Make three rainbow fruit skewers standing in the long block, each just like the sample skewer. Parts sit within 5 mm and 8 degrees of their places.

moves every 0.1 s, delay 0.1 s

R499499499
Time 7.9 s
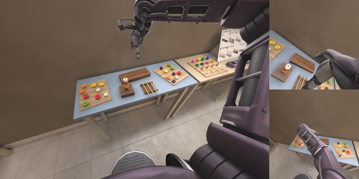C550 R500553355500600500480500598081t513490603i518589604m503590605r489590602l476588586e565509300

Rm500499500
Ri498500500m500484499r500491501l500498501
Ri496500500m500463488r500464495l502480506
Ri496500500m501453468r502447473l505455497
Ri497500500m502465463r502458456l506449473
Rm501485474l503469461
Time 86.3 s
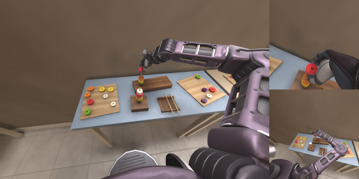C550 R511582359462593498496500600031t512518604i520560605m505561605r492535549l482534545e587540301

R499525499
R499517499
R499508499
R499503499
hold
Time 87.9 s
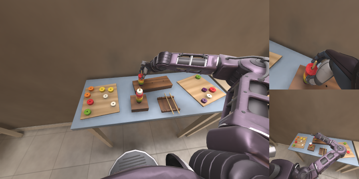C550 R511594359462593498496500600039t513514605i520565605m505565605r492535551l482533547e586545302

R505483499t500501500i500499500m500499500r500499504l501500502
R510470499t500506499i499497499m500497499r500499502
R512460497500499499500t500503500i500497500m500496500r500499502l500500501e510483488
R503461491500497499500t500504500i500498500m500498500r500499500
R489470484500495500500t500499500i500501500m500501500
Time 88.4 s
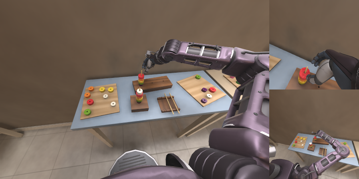C550 R515580358463593498495500600033t513517604i520562605m505562605r492534555l482533550e589541298

R471485478500494500500t500504500i500498500m500498500r500500499
R460499474500493500500t500499500i500499500m500499500r500501500
R455508471500492500500e480495515
R456512471500492500500r500500501e477495516
R459519472500492500500
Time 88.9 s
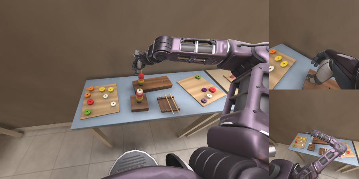C550 R498577345463593494483500598031t513517604i520561605m505561605r492534555l482533550e584536302

R463528473499492500500
R468535475499492500500
R471540476500492500500
R473541477500493500500e478523515
R475540477500493501500e479524512
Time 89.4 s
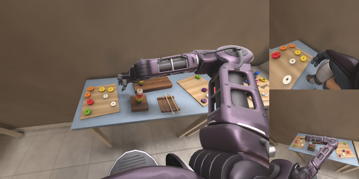C550 R480594332465593488469500595032t513517604i520561605m505561605r492534556l482533550e571541311

R477538478500495501500e478526511
R480534481500497500500e480526510
R484524486
R490516491
hold
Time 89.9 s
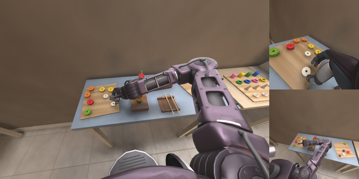C550 R470611323466593486462500593032t513517604i520561605m505561605r492534556l482533550e560554317

R499502498
hold
hold
R497505498
R495511497
R495513497
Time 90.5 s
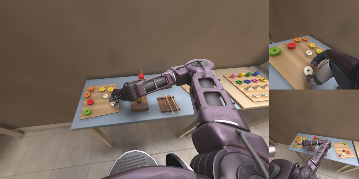C550 R469613322465593486463500593032t513517604i520561605m505561605r492534556l482533550e559556317

R495511498
R497506498
hold
hold
Rt500505500i500496500m500495500
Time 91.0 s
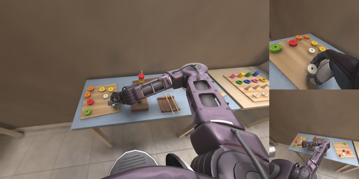C550 R468617322466593486463500593032t513517604i520561605m505561605r492534556l482533550e557560317

hold
Ri500496500m500495500
Rt500499500i500496500m501500500
Rt500501500i500500501m500499500
Rt500506499i500499500m500497499r500500499
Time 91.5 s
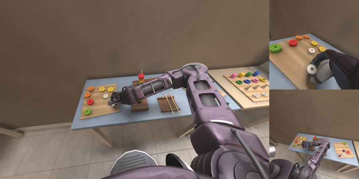C550 R468617322466593486463500593026t513519605i520557605m505558605r492534556l482533550e557560317

Rt501508498r500500497l500500498
Ri499497499m500496499
Rt500506499i499496499l501500498
Rr500500498l501500498
Rr500500498
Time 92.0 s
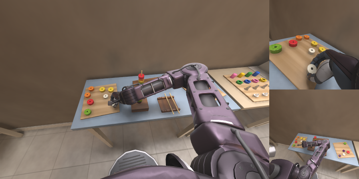C550 R468617322466593486463500593024t513521604i520557605m505557605r492534553l482533548e557560317

R499498499l500500498
R500492500
R502484502r500501499l500501499e504486500
R510473508501501500500e512476498
R519465515501504500500
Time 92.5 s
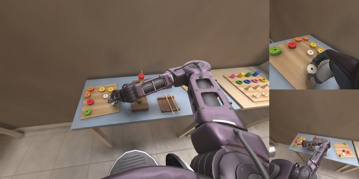C550 R469613322466593486463500593024t512521604i520557605m505557605r492534551l482534545e557557317

R526463522500507500500
R529465525500509500500
R530467527500509500500
R531469527500510500500e525480485
R533470528500510500500e524482484
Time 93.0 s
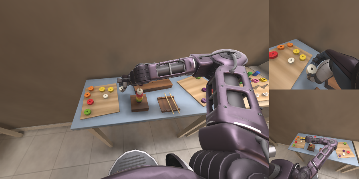C550 R483594335463593491476500597024t512521604i520557605m505557605r492534550l482534545e571544312

R534471528500510499500e523486484
R534473529500510499500e520489485
R534475530500509500500e517492486
R533480529500507500500
R529487525501504500500
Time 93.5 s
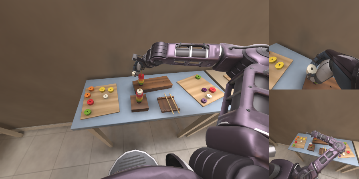C550 R502580351462593497493500600024t512521604i520557605m505557605r492534550l482534545e582538304

R522494519
R513500512500501499500
R505501505
hold
R499500499501500500500
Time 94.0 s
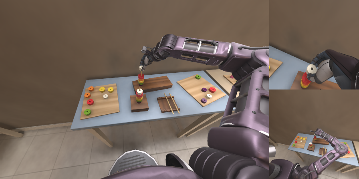C550 R511578359463593498496500600024t512521604i520557605m505557605r492534550l482534545e586538300

hold
hold
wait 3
R498499499
hold
hold
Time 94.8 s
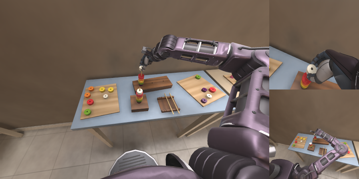C550 R510578359463593499496500600024t512521604i520557605m505557605r492534550l482534545e586538301

hold
hold
Ri500498500r499501499
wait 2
R500501499
R500503499
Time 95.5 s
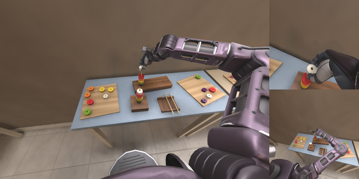C550 R510578359463593499496500600024t512521604i520557606m505557605r491535550l482534545e586538301

R500503499
R500502499
R500504499
R499507499
R499512499
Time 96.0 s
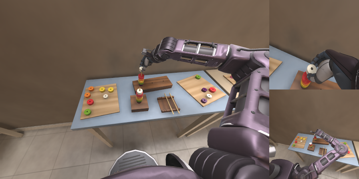C550 R511580359463593499496500600024t512521604i520557606m505557605r491535550l482534545e586539301

R499515498
R499516498
R499515499
R499512499
R499507499e500500500
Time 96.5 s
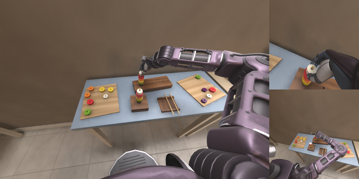C550 R511588359463593499496500600024t512521604i520557606m505557605r491535550l482534545e587543301

hold
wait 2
R500500499t500503499i500499499m500498499
Rt500501500i500500501m500499500
Rt500498500i500502500m500502500
Rt500496500i500504500m500505500
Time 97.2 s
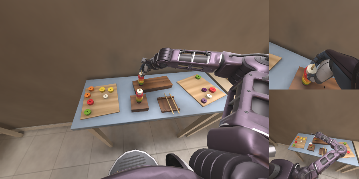C550 R511590359463593499496499600024t512520604i520558606m505557605r491535550l482534545e587543301

Rm500504500
Rt500498500i500504500m500503500r500500501l500500501
Ri500502500r500499502
Rr500499504l500500501
R500497499i500499500r500499504l500500501
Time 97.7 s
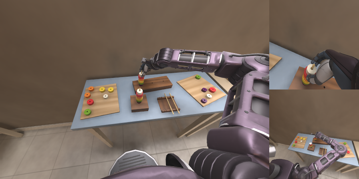C550 R511590359463593499496500600033t512517604i520562606m505562606r491535551l482534546e587543301

R501492499l500500501
R504486499r500500502l500500501
R507481499l500500501
R507480499l500500501
R505485499l500500501
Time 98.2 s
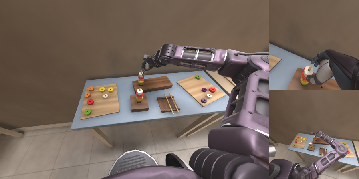C550 R513585359463593499496499600033t512517604i520562606m505562606r491534555l482534547e588541300

R502491500l500500501
R500496500
hold
hold
Ri500502500m500499499
Rt500494501i498508501m499492495
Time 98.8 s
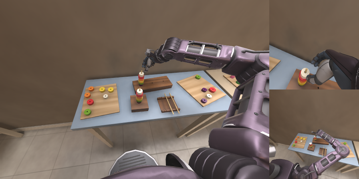C550 R514580359463593499496500600033t512517604i520562606m505562605r491534555l481534549e589540298

Rt500484501i496518500m499482483
Rt500477500i494522499m500477468
Rt501479498i495518497m501484464
Rm501494477
hold
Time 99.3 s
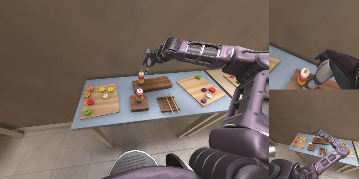C550 R514580359463593499496500600056t513492604i514586605m505537568r491534555l481534549e589540298

Ri499504499m500500497
hold
R502499496500499500500t500508501i499493498l501499501
R508498490500498500500t500511497i500490497
R514497483500495498500t499514492i500485488l501499501
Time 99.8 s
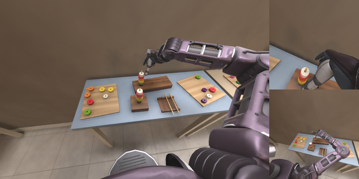C550 R515580358463593499495500600053t513494604i512582604m505537563r491534555l482533549e589540298

R518497478501489496500t500512487i501488488
R518498478502484496500t500511489i501490491
R516500481502482495500t501511494i501490497
R513502483502482495500t501511498i501489500
R512503484502482495500t501512499i501488500
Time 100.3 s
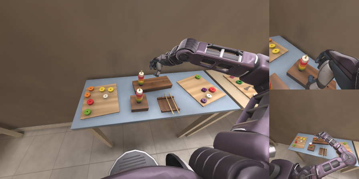C550 R525580348470595493472498596023t513514591i514563591m505537563r491534555l482533550e598543289

R512504484502482494500i501495500
R512506485502481494500i500496500
R511507485502481495500t500504500i500498500
R511508486502482495500t499495500i500496499m500500499
R511509485502481494500t500497500i500499500m500501500
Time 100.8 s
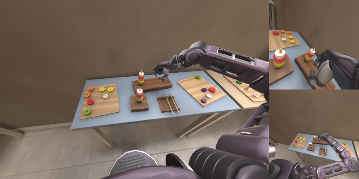C550 R532583339483598489441499581007t514525590i515554592m505536562r491534555l482533550e603546282

R511511486501481494500t500499499i500499499m500501500
R510512486501481494500t501504499i501497499m500500498r500500498l500500498
R509512487502482495500t500501500i500499500m500499500r501500500l500500501
R509513487502482495500t500502500i500498500m500499499r500500499l500500499
R510513487502481494500t500502501i499502501m500500502r500500501l500500501
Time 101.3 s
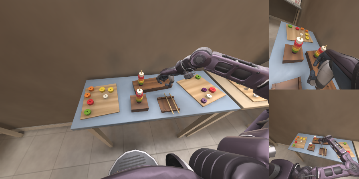C550 R538589332496599489418503557007t514524590i515551591m505536561r492534555l482533550e605548278

R509514488502481494500
R508514488502482495500
R508515488502482495500
R508516488502481495500
R508516488502481494500e500500498
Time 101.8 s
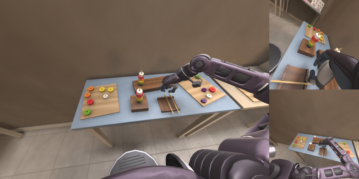C550 R543597326509599494404510526006t514526591i515553592m505537563r492534555l482533550e606550276

R508517489502482494500e500499498
R510520487502483495500
R512524484502485495500
R512523485501489496500
R509518488500494498500
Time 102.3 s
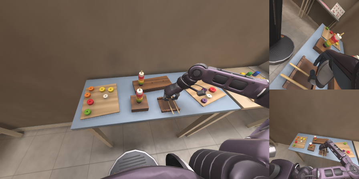C550 R550608319519598502402519496006t514526591i515553592m505537563r492534555l482533550e607551274

R505510493
R501504497500500500500
hold
R499500500
hold
R499503500
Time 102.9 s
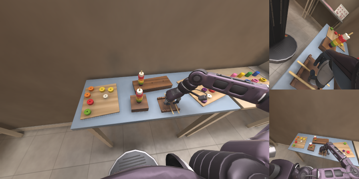C550 R552612317520598502402520493006t514526591i515553592m505537563r492534555l482533550e608553272

R499508500
R499513500
R499516500
R499514500
R499510499
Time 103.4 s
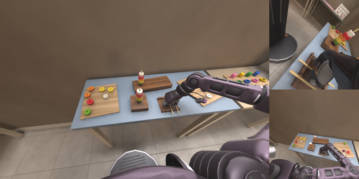C550 R552618317520598502402520493006t514526591i515553592m505537563r492534555l482533550e608554273

R499505499
R499502499
hold
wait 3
R500500500
R500500501
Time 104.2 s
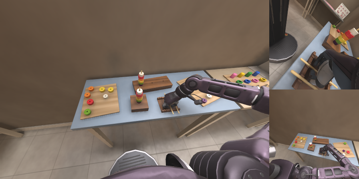C550 R552620317520598502402520493006t514526591i515553592m505537563r492534555l482533550e608554273

hold
R499499500
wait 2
Rt500505500i501495500
hold
Ri501494500
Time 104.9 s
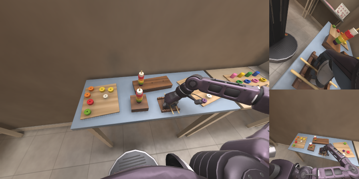C550 R552620317520598502402520493003t514528591i515551592m505537563r492534555l482533550e608554273

Rt500502500i500495500
Rt500502500i500495500
Rt500499499i500499499
Rt501501498i501497498m500500499r500500499l500500499
Rt501504496i501495496m500500497r500500497l501500498
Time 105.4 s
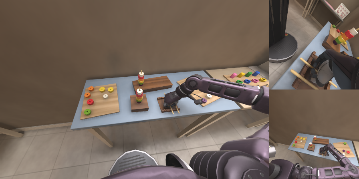C550 R552620317520598502402520493000t514530591i516546592m505537563r492534555l482533550e608554273

Rt501505497
Rt500505498i501495498m500500497l501500498
Rm500500497r500500498l500500498
Rr500500498
Rm500500497r500500498l500500498
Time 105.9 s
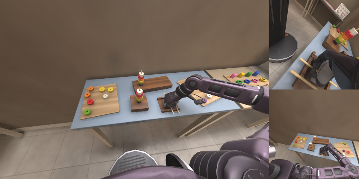C550 R552620317520598502402520493000t515531590i516544592m505537558r492534552l482533547e608554273

R499497500
R499493499t501505498m500500497r500500498l500501498
R499486500499501501500
R498477502497502502500
R497473506494504504500i501495497m500501498r500501498l500501499
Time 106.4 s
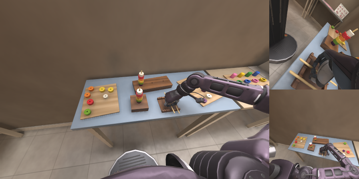C550 R552616317519598501402519494000t515531590i516544592m505537554r492534549l482534544e608554273

R496474510491507506500
R495479512488509508500
R495483512487509509500
R495487511487509509500r499501499l500501499
R495488512487510509500
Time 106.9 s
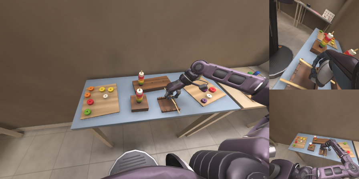C550 R550604322504598481400506505000t515531590i517544592m505538553r492534548l482535543e606552276

R495489512487510509500
R495490512487510508500e493497511
R495491512487510508500e492497512
R495491512487510509500
R495491512487510509500
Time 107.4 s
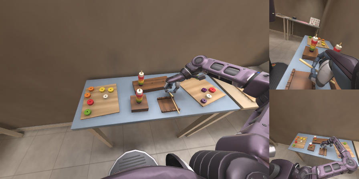C550 R547599328483589459403493524000t515531590i517544592m505538553r491535547l481536543e603551283

R495492512488510509500
R494492512487510509500
R495491512487510509500
R495491511487509509500
R495492511487509509500
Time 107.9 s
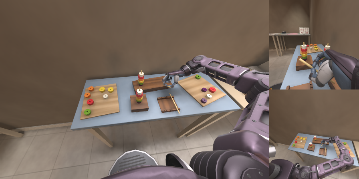C550 R544594334460573444411485544000t515531590i517544592m505538553r491535547l481536543e599553288

R494492511487510509500
R494492511487510508500
R494492511487510509500
R494492510487510509500
R495493510487510509500
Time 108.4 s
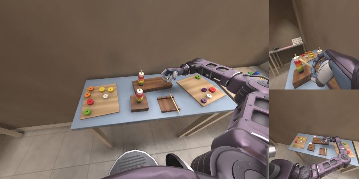C550 R540589341439550438423484562000t515531590i517544592m505538553r491535547l481536543e597558291

R494493511487510509500
R494494512487510509500
R493495512487510509500
R493496512487510509500
R493497512487510509500
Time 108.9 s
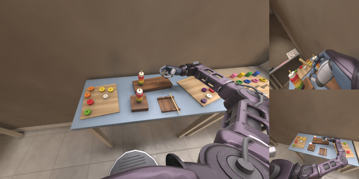C550 R537585347422523442439489578000t515531590i517544592m505538553r491535547l481536543e596569290

R492499513487510509500
R492501514488510509500
R490503517488509508500e490521501
R487505521489508507500e484523505
R487506521492506506500t502505498i500494496r500501500e481520508
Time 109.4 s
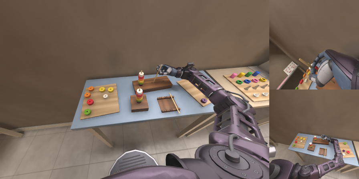C550 R533584355412500453453499588000t515531590i517544592m505538553r491535547l481536543e592579290

R489506517496504503500e482515509
R493503510e487509507
R497501503e495503503
hold
hold
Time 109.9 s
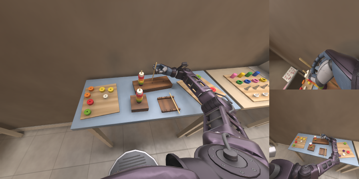C550 R529586363409492458458503591000t516531590i517544592m505538553r491536547l481536543e585585294

R499499499500500500500
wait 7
R501504499
R503507498
R502507498e496507499
R501504499e496507499
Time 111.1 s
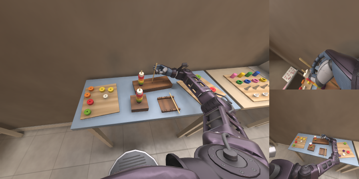C550 R530588363409492459458503591000t516531590i517544592m505538553r491536547l481536543e585586294

R499503499e496506500
R499502499e497505500
R499502499e497504500
R499502499e497504500
hold
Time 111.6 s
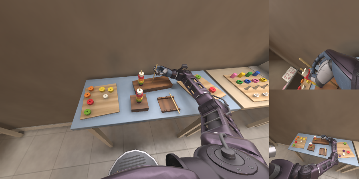C550 R530590363409492459458503591000t516531590i517544592m505538553r491536547l481536543e583589293

R499501499
hold
hold
R498503499500500499500
R497507498500500498500
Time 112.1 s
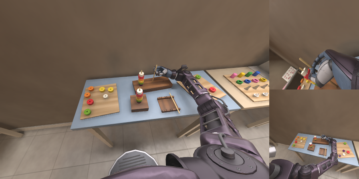C550 R530591363409492458458503591000t516531590i517544592m505538553r491536547l481536543e582590293

R497511498501500497500
R497512499501500497500
R498510499
R498506499
R499503499
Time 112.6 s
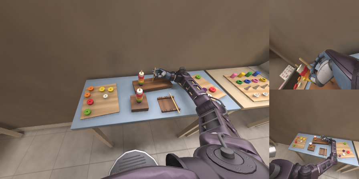C550 R529596363409495458458504591000t516531590i517544592m505538553r491536547l481536543e581591293

hold
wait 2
Rt500503499i500497498
Rt501500500i500499500
Rt500498500i500502500
Rt500496500i500504500
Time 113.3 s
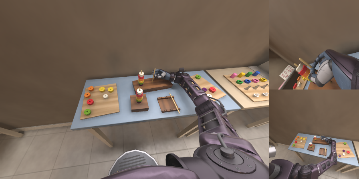C550 R529597363409495458458504591000t516531590i517544592m505538553r491536547l481536543e581591294

Rt499491500i499512500m500499502r500500501l500500501
Rt499494501i499510500m500499506r500497503l500498504
Rt499496500i498506500m500499507r500498505l500499503
Rm500500506r500499503l501498504
R501498500m500500504r500500502l500500502
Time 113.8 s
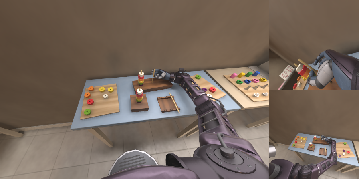C550 R529597363409495458458504591010t515523591i516555592m505536558r491534550l481534546e581591294

R506497502r500500502
R512495505l500500501
R518493508m500500501r500500502l501500501
R518492508r500500502
R513494506l500500501e497487510
